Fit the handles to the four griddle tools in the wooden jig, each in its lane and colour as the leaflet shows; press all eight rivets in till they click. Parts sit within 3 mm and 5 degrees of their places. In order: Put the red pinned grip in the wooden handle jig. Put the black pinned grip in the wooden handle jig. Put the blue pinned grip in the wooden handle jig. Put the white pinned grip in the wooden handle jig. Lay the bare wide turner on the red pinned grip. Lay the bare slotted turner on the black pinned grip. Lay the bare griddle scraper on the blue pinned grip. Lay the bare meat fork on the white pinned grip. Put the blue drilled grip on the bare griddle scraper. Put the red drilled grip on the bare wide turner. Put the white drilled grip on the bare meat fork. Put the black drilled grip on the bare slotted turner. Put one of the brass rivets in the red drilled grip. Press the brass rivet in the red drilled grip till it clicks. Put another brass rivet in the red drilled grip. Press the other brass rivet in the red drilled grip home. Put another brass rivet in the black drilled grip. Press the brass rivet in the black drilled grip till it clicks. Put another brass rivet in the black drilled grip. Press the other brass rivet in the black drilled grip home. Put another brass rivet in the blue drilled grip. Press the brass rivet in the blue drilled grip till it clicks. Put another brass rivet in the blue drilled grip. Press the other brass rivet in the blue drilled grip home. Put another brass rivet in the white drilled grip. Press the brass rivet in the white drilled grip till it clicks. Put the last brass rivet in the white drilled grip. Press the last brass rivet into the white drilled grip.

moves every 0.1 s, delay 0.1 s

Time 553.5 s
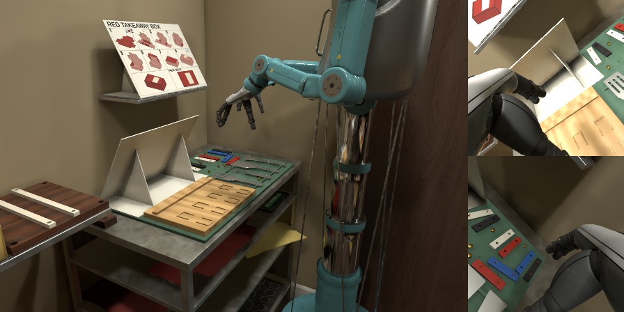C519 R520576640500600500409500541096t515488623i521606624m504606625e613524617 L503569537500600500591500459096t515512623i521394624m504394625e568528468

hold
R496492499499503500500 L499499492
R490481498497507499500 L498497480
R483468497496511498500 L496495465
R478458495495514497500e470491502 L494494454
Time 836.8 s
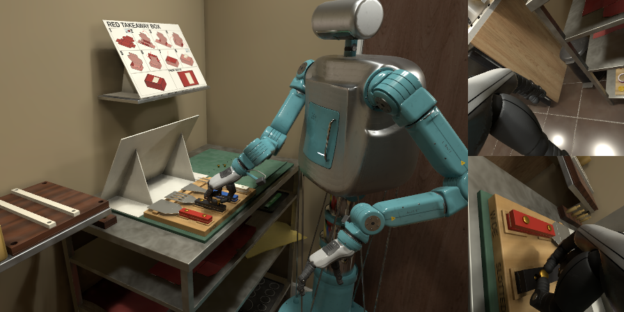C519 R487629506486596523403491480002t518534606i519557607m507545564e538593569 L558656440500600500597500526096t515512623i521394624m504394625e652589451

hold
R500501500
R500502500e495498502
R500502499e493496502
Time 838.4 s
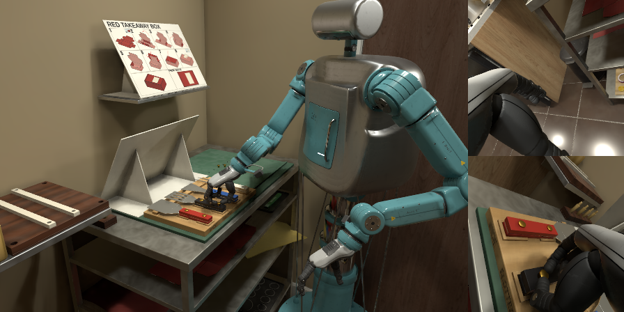C519 R487630505491600499402490482002t518534606i519557607m507545564e535595581 L558656440500600500597500526096t515512623i521394624m504394625e652589451

R499500500500500500500
Ri500497499
R500500500t500501500i500499500
Rt500499500i500501500
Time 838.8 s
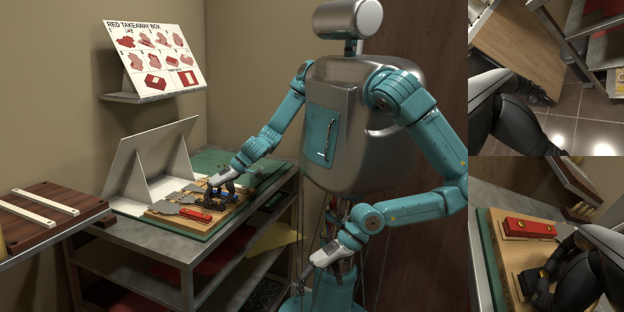C519 R487630505491600499402490482002t518534606i518557608m507545564e535595581 L558656440500600500597500526096t515512623i521394624m504394625e652589451

Rt500498500
Rt500497500i500502499
Rt500497500i500502499
Rt500495500i499506500m500500502
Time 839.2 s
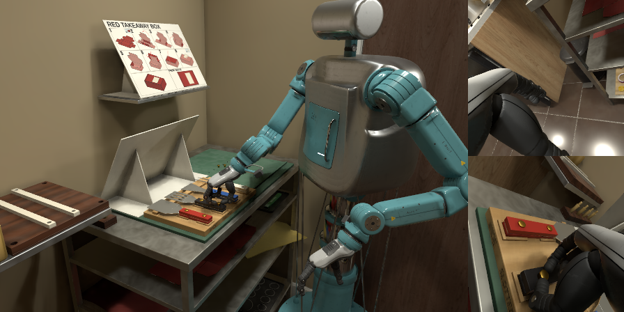C519 R487630505491600499402490482005t518532606i518559608m507545564e535595581 L558656440500600500597500526096t515512623i521394624m504394625e652589451

Rt500495500m500499505
Rm500500506
Rt500497500m500500506
Rt500499500i500501500m500499505
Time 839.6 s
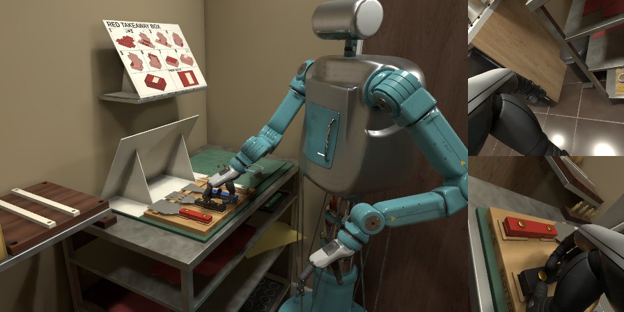C519 R487630505491600499402490482012t517527606i518564608m507544569e535595581 L558656440500600500597500526096t515512623i521394624m504394625e652589451

Rt500501500
Rm500500502
Rm500500501
hold
R500499500500500499500
R499493500501500495500
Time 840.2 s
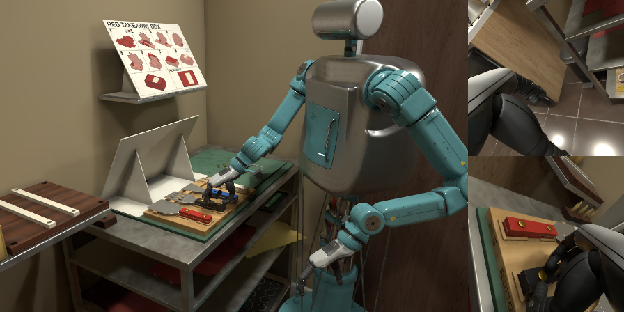C519 R487630505491600499402490482012t518527606i518565608m507544574e535595581 L558656440500600500597500526096t515512623i521394624m504394625e652589451

R498488499501500491500t500501500
R499491499501500493500t500502500
hold
hold
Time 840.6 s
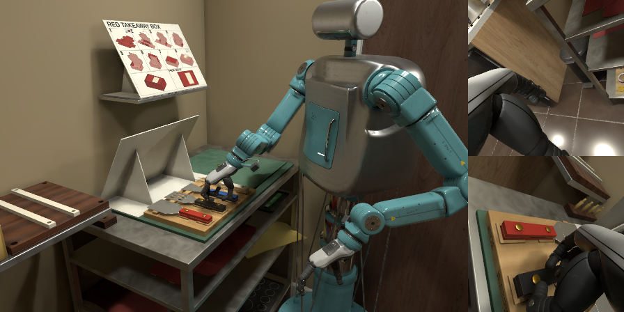C519 R486627505499600499402499482012t518528606i518565608m507543574e533593579 L558656440500600500597500526096t515512623i521394624m504394625e652589451

Rt500502500i500497500
Rt500504500i501495500
hold
Rt500503500i501495500
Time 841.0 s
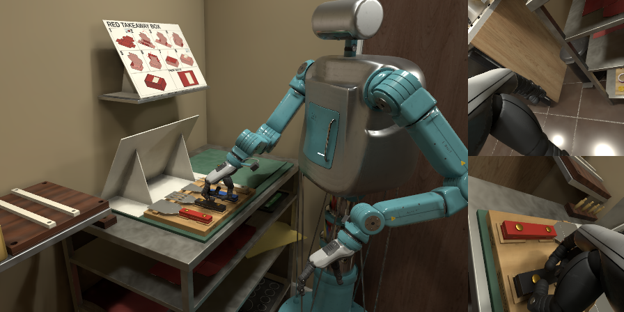C519 R487627505500600500402500482007t518531606i518562608m507543574e533593578 L558656440500600500597500526096t515512623i521394624m504394625e652589451

Rt500502500i500495500
Rt500502500i500495500
Rt500502500i500495500
Rt500503500i501495500
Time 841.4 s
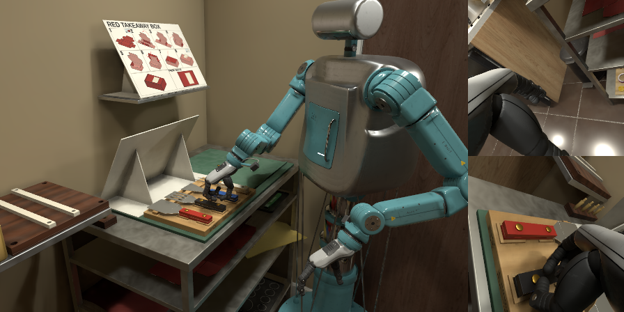C519 R487627505500600500402500482001t518534606i519556608m507543574e533593579 L558656440500600500597500526096t515512623i521394624m504394625e652589451

Rt500503500i501495500
Rt500503500
Rt500503500
R501504500t500504500
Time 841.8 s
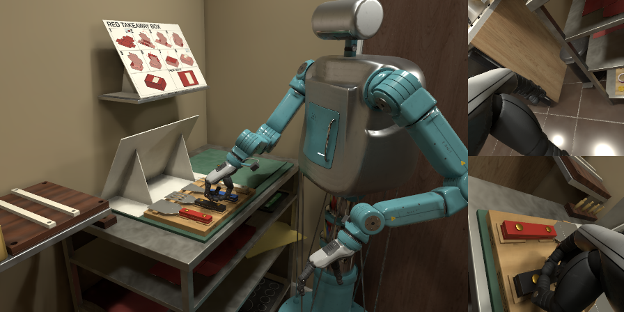C519 R487627505500600500402500482000t518537606i520551608m507543574e533593579 L558656440500600500597500526096t515512623i521394624m504394625e652589451

R502508500t500504500
R502509500t500505500
R501507499t500501499i500498499
R501506500t500501498i500497498m500500497
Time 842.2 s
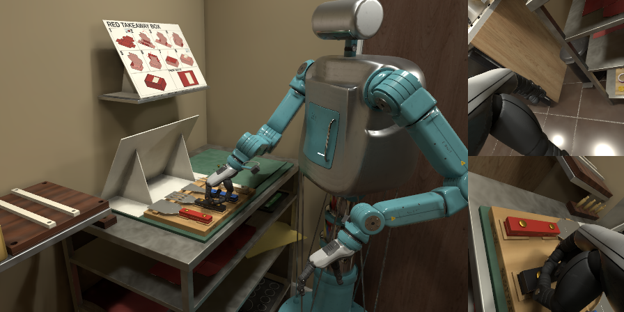C519 R487630505499600500402499482000t517540607i519552608m507543574e534594579 L558656440500600500597500526096t515512623i521394624m504394625e652589451

R501507500500500499500t501506496i501493496
R501507500t502512493i502489493m500500497
Rt502514492i502488492m500500497
Rm500500497
Rm500500497
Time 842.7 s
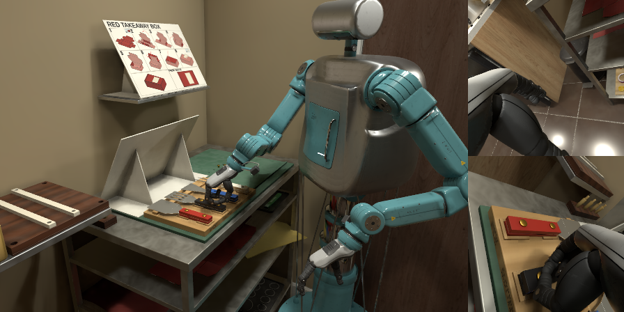C519 R487630505499600499402499482000t517540605i520550606m507543571e534594579 L559656440500600500597500526096t515512623i521394624m504394625e652589451

Ri502488493m500500497
Rm500500497
R502504500m500500497
R502494501m500500497
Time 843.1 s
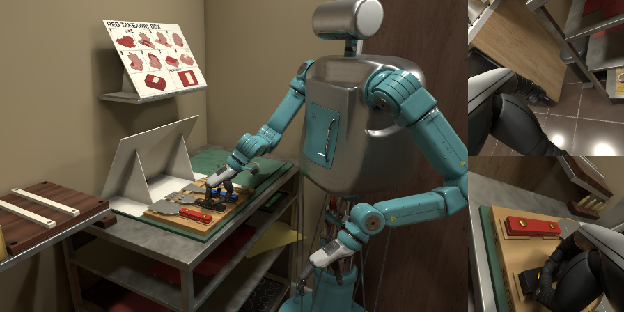C519 R487630505499600499402499482000t517541605i520550606m507544567e534594579 L559656440500600500597500526096t515512623i521394624m504394625e652589451

R501482505e493496504
R500474518500496500500m500501498e491496519
R501475533500493500500e493498534
R501482544500491500500m500501499
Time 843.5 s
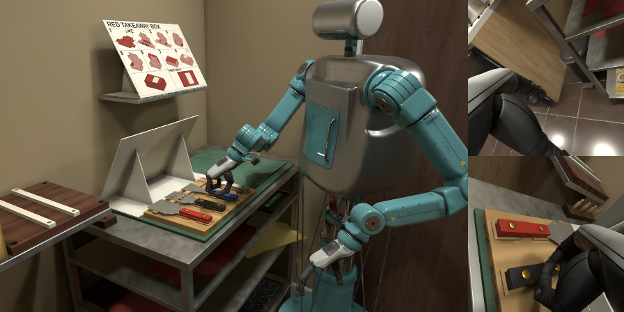C519 R487622510500600500402500479000t517541606i519550607m507544563e532593582 L558656440500600500597500526096t515512623i521394624m504394625e652589451

R501490549500490500500
R501494550501490499500
R501494550501491499500
R501494550500491500500t502510494i502491494m500501498
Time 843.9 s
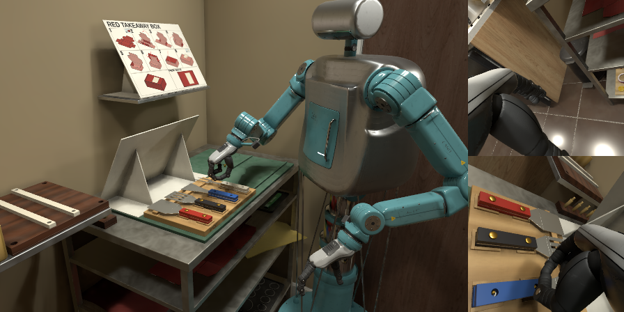C519 R488618531500600500406500465000t517541606i519550607m507545563e532593603 L558656440500600500597500526096t515512623i521394624m504394625e652589451

R501494550500490500500t501504497i501496497m500501497
R501494550500490499500t500500499i501500500e510477556
R501495548500491499500t500500499m500499502e511473554
R501495539500493500500t500500499m500499505
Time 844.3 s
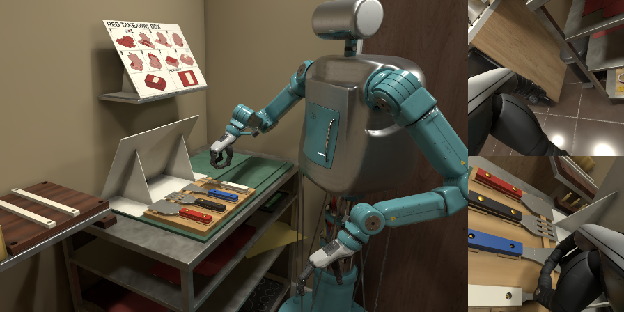C519 R488616550500600500412500453000t517540606i520550607m507546560e536586627 L558656440500600500597500526096t515512623i521394624m504394625e652589451

R501496527500495500500i500500499m500499506
R500498514500497499500
R500500504m500499503
Rt501501500i500499500
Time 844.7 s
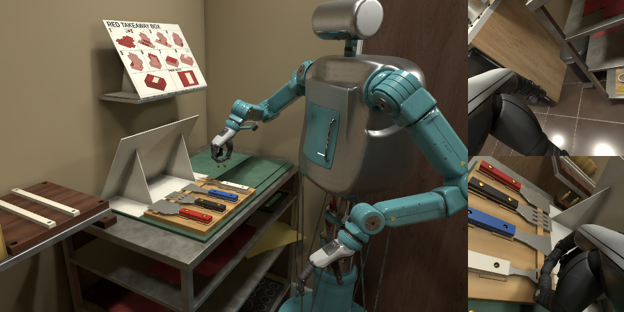C519 R488614562500600500416500446000t517539605i520551607m507544566e540578641 L558656440500600500597500526096t515512623i521394624m504394625e652589451

Rt501506497i500494497
R500500500t502511494i502490494
R500495501t502511493i502490493m500500497e502497499 L500495500e500496501
R500487500t501507497i501494497e504491498 L500487500e500489501
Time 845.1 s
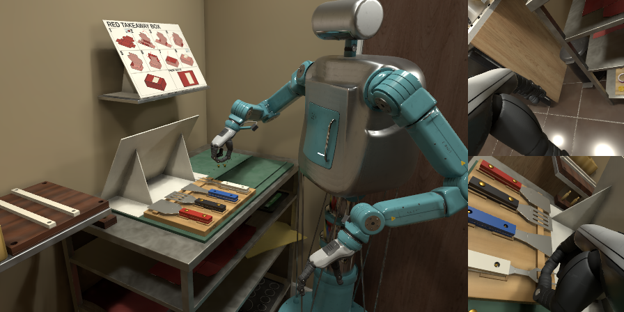C519 R488614563500600500416500446000t517540605i519550606m507544567e540578641 L558656440500600500597500526096t515512623i521394624m504394625e652589451

R500480500500500501500t501502499i501499500m500500497e504485497 L500480500e501482501
R500475500t500499500i500501501m500501497e503482497 L500475500e501480500
R500474500i500501500m500501500e502482497 L500475500e501480499
R500478500m500500502e502482497 L500478500e501480500
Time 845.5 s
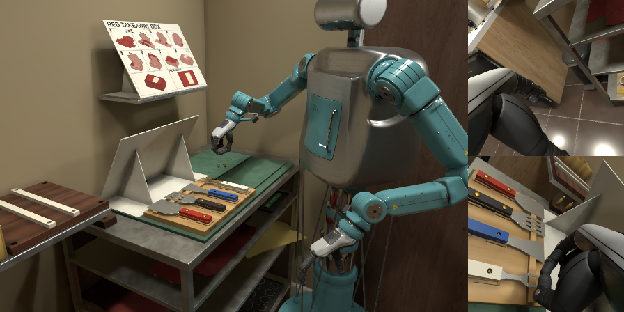C519 R488604563500600500416499446000t517539606i520551607m507544563e542572640 L558647440500600500597500526096t515512623i521394624m504394625e652582451

R500481500m500500503e502482497 L500479500e501481500
R500481500t501505498i501496498m500500503e502483497 L500480500e500481500
R500484500t502510494i502491494e504484497 L500484500e499482501
R500490500t502513492i502489492m500500499e505488497 L500491500e499486502
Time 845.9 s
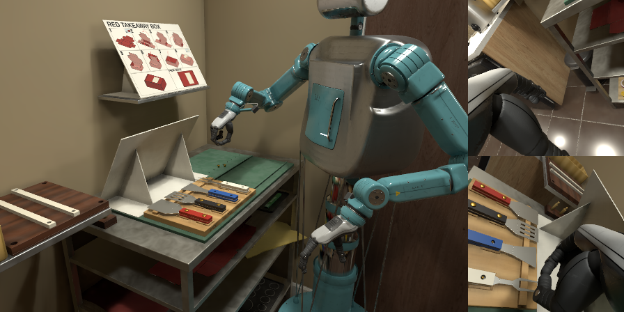C519 R488595563500600500416500446000t517540605i520551607m507544567e542565639 L558638440500600500597500526096t515512623i521394624m504394625e652574451

R500497500t501508496i501494496m500500497e503495498 L500497500
Rt501503498i501498499e501500499
Rt500499500i500501501m500500497
Rm500500499
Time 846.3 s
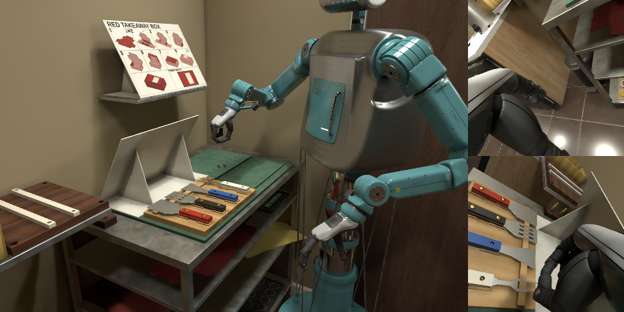C519 R488594563500600500416500446000t517540605i520550606m507544564e544562638 L558637440500600500597500526096t515512623i521394624m504394625e652570451

Rm500500502
Rm499500503e503506495
Rt501505497i501495497m499500504e510518486
Rt502511494i502491494m500500501e515526478
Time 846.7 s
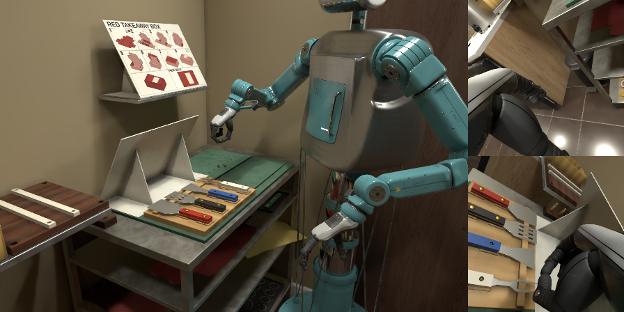C519 R488594563500600500416500446000t517539605i520552607m506544566e545563637 L558636440500600500597500526096t515512623i521394624m504394625e652570451

R500500500t502512492i502489492m500500499e517528473
Rt502508495i502493495m500500497e517527469
Rt501504498i501497498e516525467
R500500500501500500500t501500500i501500500m500500497e516522464
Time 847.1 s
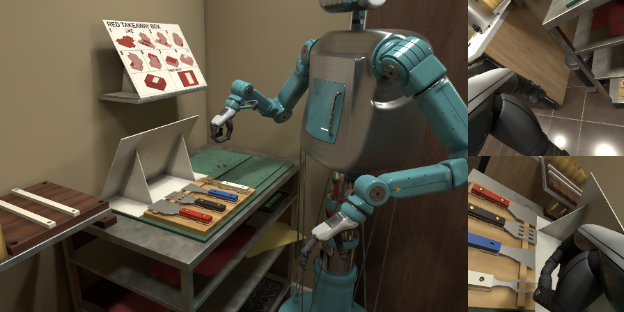C519 R488594563500600499416499446000t517539605i519551607m506544565e552574627 L558636440500600500597500526096t515512623i521394624m504394625e652570451

Rm500501499e515520462
Rm500500501e514517460
Rm500500503e512513463
Rm500499504
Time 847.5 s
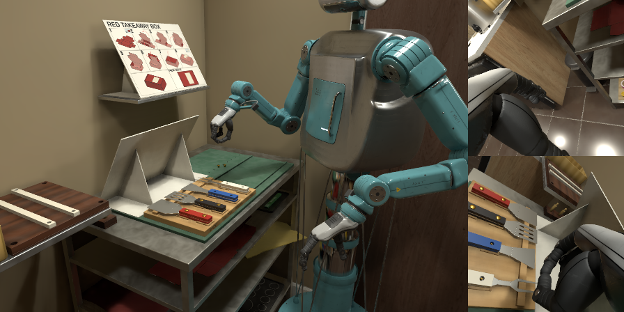C519 R488594563500600500416500446000t518539605i520551607m506545563e559583611 L558636440500600500597500526096t515512623i521394624m504394625e652570451

R500500500
Rt500501500
Rm500500501
hold
R500503505500499500500m500500501
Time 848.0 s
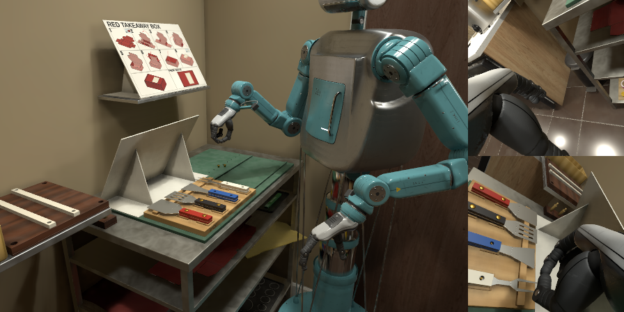C519 R488594563500600500416500446000t518539605i520551607m506544567e560584606 L558636440500600500597500526096t515512623i521394624m504394625e652570451

R500510516499496500500t500496501i499505501m500500503
R501518528499494501500t500490502i498513501m500500505
R501524538499491501500t500488502i498515501m500500506e521497527
R501527544499490501500i498511500
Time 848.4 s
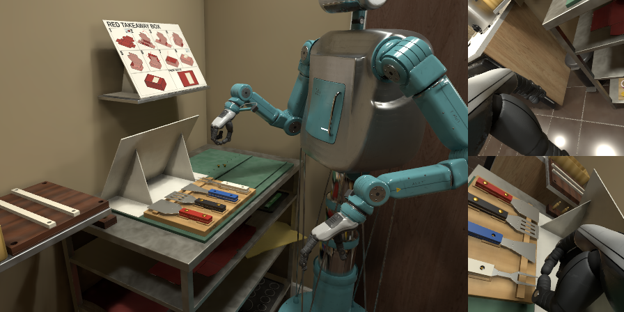C519 R488597567500600499418499443000t518537606i520554608m506544569e564584612 L558636440500600500597500526096t515512623i521394624m504394625e652570451

R501528546498490501500t500496500
R501529546498490502500t500499499
R500529546499489502500
R500529545499490501500i500499500e506491520
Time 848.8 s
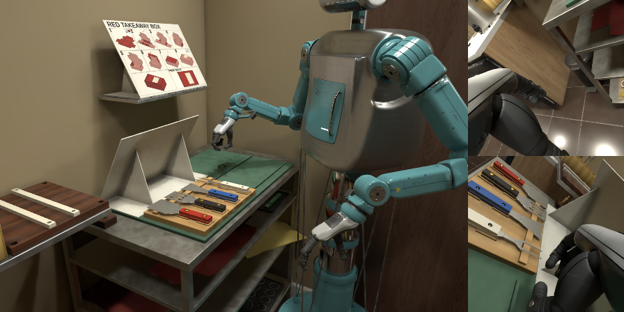C519 R489610588498600497429496430013t518527607i518567608m506544574e572581625 L558636440500600500597500526096t515512623i521394624m504394625e652570451

R500530545499491501500e503492515
R501531544500492501500e500493513
R501532543500494501500
R500530538500496501500
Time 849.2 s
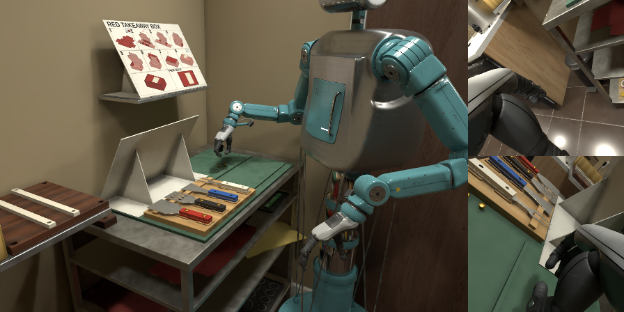C519 R489623608497600495439494421013t518527606i518566608m506544574e573577632 L558636440500600500597500526096t515512623i521394624m504394625e652570451

R500524529500497501500
R501516519
R501507509
R500501502
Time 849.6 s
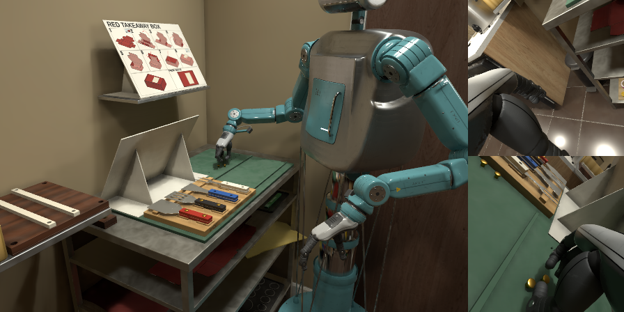C519 R489634620496600494443492418013t518527606i518566608m506544574e570575634 L558636440500600500597500526096t515512623i521394624m504394625e652570451

hold
hold
hold
R501506497500499500500
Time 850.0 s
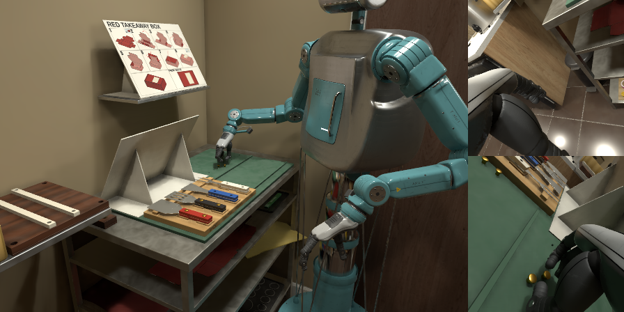C519 R489634621496600494443493418013t518527606i518566608m506544574e570575635 L558636440500600500597500526096t515512623i521394624m504394625e652570451

R501511495
R501512496
R501511499
R501507500
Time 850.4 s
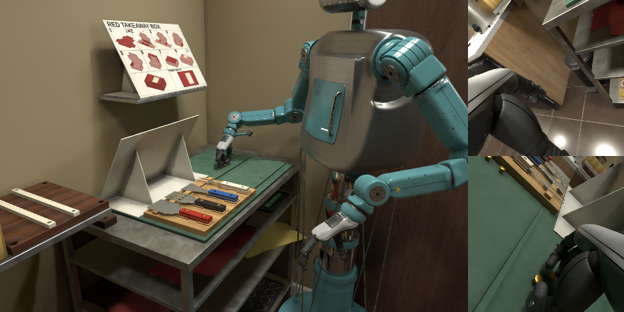C519 R489638620496600494444493418013t518527606i518566608m506544574e570576633 L558636440500600500597500526096t515512623i521394624m504394625e652570451

hold
R500500500
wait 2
R499501500
R499502500t500503500i500497500
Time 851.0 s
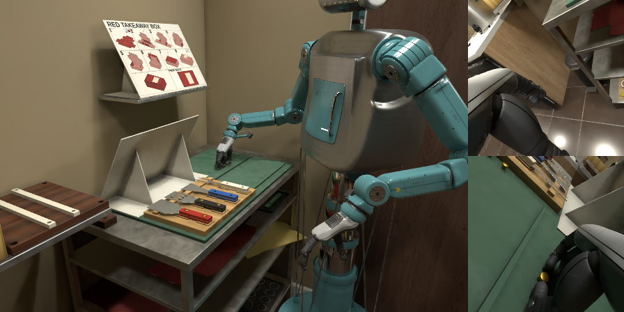C519 R489639620496600494444493418013t518527606i518566608m506544574e570576633 L558636440500600500597500526096t515512623i521394624m504394625e652570451

Rt500505500i500495500
Ri500495500
Ri501495500
Rt500502500i501495500
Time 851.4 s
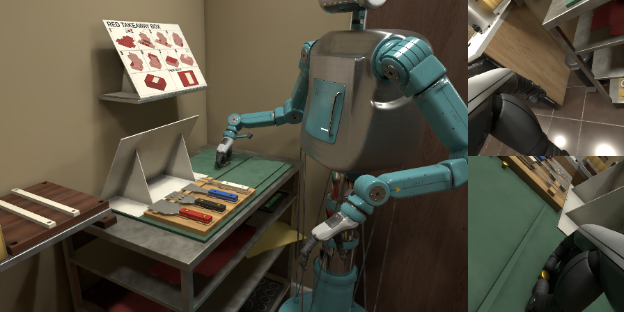C519 R489640620496600494444493418006t518531606i518562608m506544574e569576632 L558636440500600500597500526096t515512623i521394624m504394625e652570451

Ri501495500
Rt500502500i500495500
Rt500500499i500499499m500500499
Rt500502498i500498498m500500497
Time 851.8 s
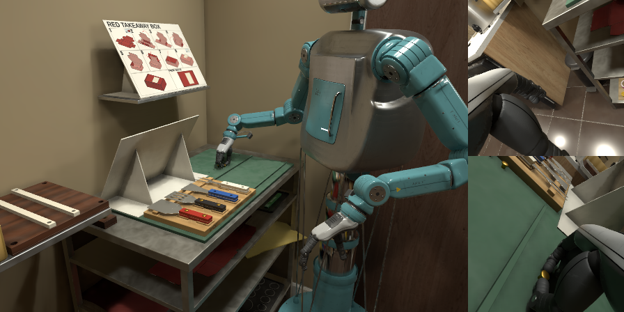C519 R489640620496600494444493418003t517532607i519558609m506544574e569576632 L558636440500600500597500526096t515512623i521394624m504394625e652570451

hold
Rt501504499i501496499m500500497
Rm500500497
Ri501496498m500500497
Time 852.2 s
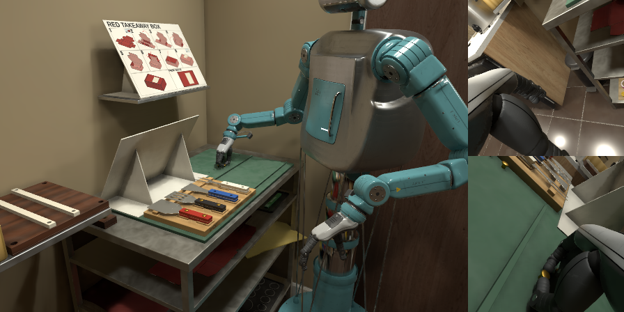C519 R489640620496600494444493418002t518533606i518558608m506544571e569576632 L558636440500600500597500526096t515512623i521394624m504394625e652570451

Rm500500497
hold
Rm500500497
Re498506489
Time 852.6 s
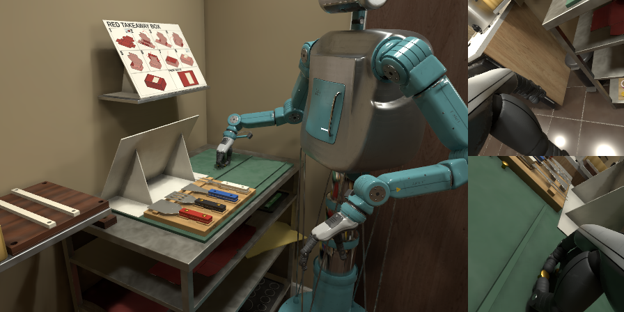C519 R489640620496600494444493418002t518533607i519557608m506544568e569576632 L558636440500600500597500526096t515512623i521394624m504394625e652570451

Re496511478
R500500500t500503498i500497499m500501498e494512474
Re493511474
Re492509475
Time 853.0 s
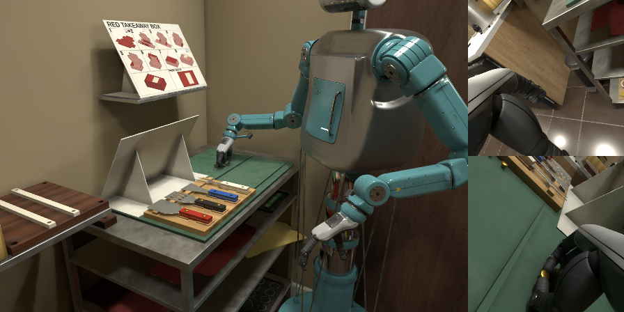C519 R489640620496600494444492418002t518533606i519557608m506544565e568580625 L558636440500600500597500526096t515512623i521394624m504394625e652570451

hold
hold
hold
R500499500
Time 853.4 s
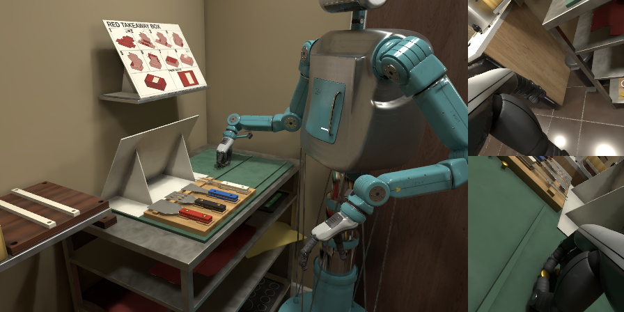C519 R489640620496600494444493418002t518534606i518557608m506545564e566582619 L558636440500600500597500526096t515512623i521394624m504394625e652570451

R500494499
R500488497
R499476493e503502497
R499465486e504503494
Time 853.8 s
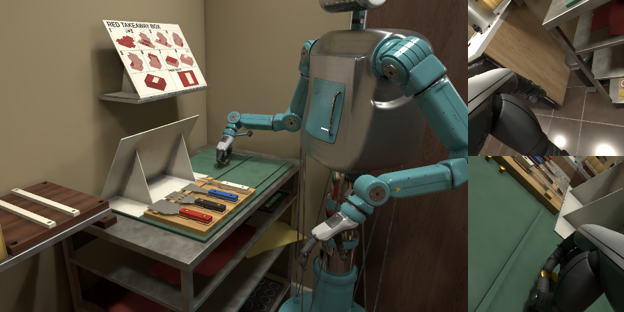C519 R489636619496600494444493418002t518534606i518557608m506545564e567582619 L558636440500600500597500526096t515512623i521394624m504394625e652570451

R498463475500503500500
R498469465501507501500
R497482456503511502500e515509477
R496494448504514502500e519507481
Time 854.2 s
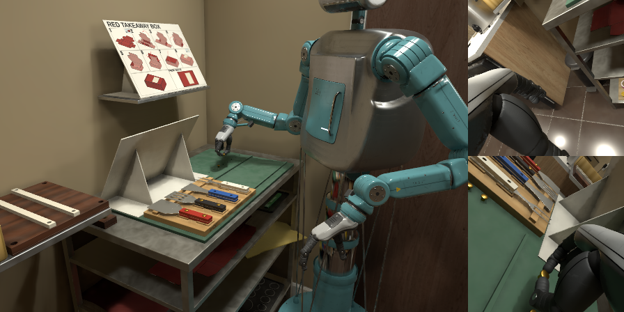C519 R488623609495600496440493421002t518534606i518557608m506545564e570584614 L558636440500600500597500526096t515512623i521394624m504394625e652570451

R495499445504516503500e519505486
R496500445504516503500e515503487
R496500444504516503500e509503485
R496500444504516504500e503503481
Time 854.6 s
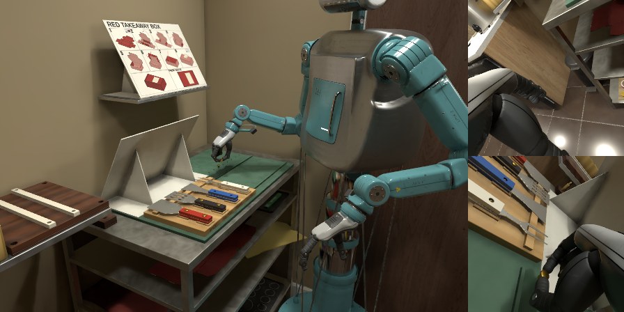C519 R486621587491600504424496436002t518534606i518557608m506545564e577587607 L558636440500600500597500526096t515512623i521394624m504394625e652570451

R496500445504516504500e498503476
R496500445504516503500e492502473
R495500445505516503500e487500471
R495501445505516503500e482498470
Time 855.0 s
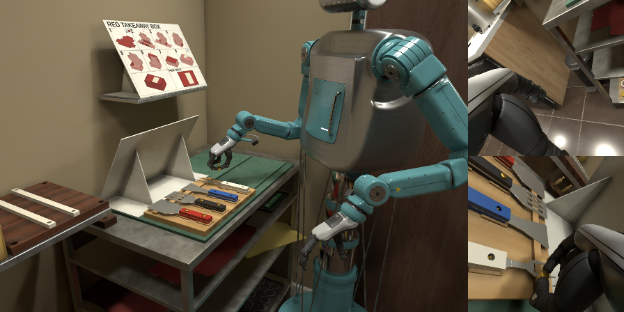C519 R485621560489598514409496458002t518534606i518557608m506545564e576588596 L558636440500600500597500526096t515512623i521394624m504394625e652570451

R496504446504515503500e478496470
R496508449504513503500e474494473
R496511460503509503500e476494480
R497513473501505501500e482495488
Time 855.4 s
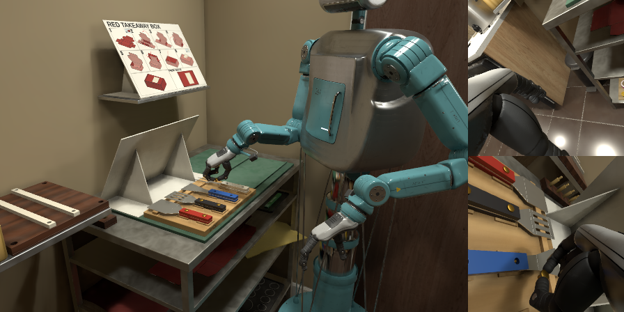C519 R483624538488597523403494477002t518534606i518557608m506545564e567586584 L558636440500600500597500526096t515512623i521394624m504394625e652570451

R499509487500502500500e491497495
hold
hold
hold
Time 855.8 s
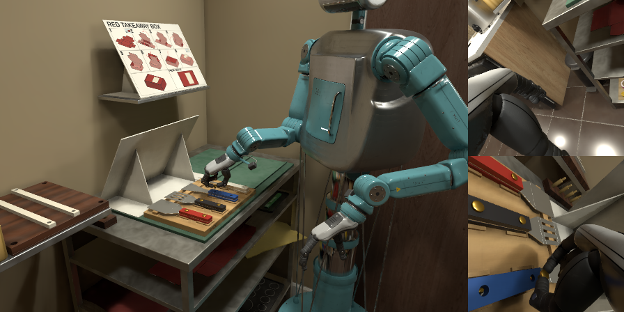C519 R482627533488596524402493480002t518534606i518557608m506545564e562585580 L558636440500600500597500526096t515512623i521394624m504394625e652570451

R499505501498499503500e501502507
R499509500497499506500e502503512
R500507501498499505500e502502509
R501502500e501500504
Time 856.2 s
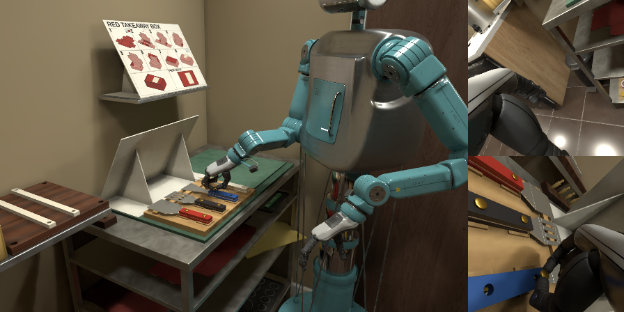C519 R482629533483596522403488479002t518534606i518557608m506545564e562585583 L558636440500600500597500526096t515512623i521394624m504394625e652570451

hold
hold
R499502500
Re494499503
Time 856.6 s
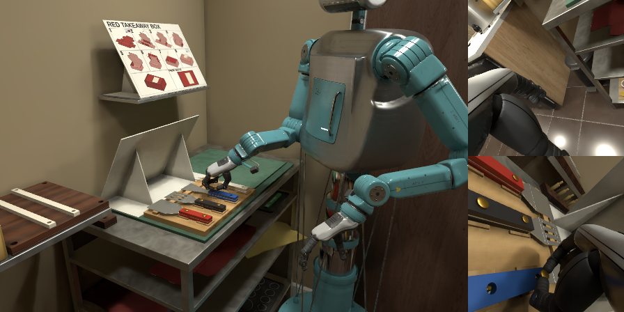C519 R482629533482596521403487479002t518534606i518557608m506545564e562585584 L558636440500600500597500526096t515512623i521394624m504394625e652570451

R499501500
R500501500e493499504
R501501499e493499504
R500501499e492499505
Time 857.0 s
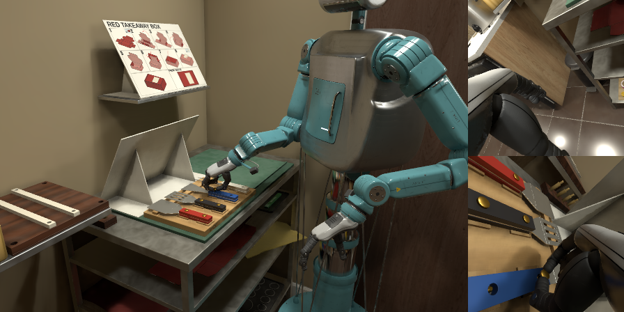C519 R482630533482596521403487479002t518534606i518557608m506545564e560585585 L558636440500600500597500526096t515512623i521394624m504394625e652570451

R500501499496501499500e492499509
R500501500491501498500e492499516
R500501501488500498500e493498521
R500501502486499497500e494498524
